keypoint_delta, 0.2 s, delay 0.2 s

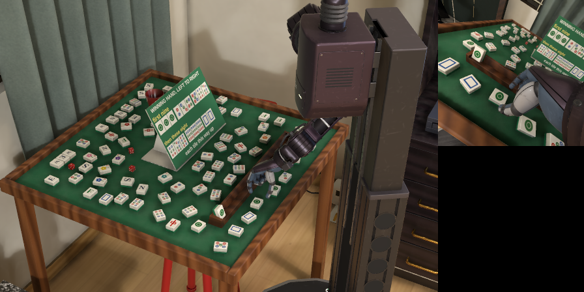R 117 1321 1667, -12 97 -23, -90 0 43, 26, tips 13 13 105, 13 66 106, 6 37 62, -8 34 55, -18 33 50. Base. Camera 1367, 0 57 82, 100 0 0

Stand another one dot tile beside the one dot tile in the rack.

R500524501492499503509499495t500506500i500491500m500500500l500500500 B500500500
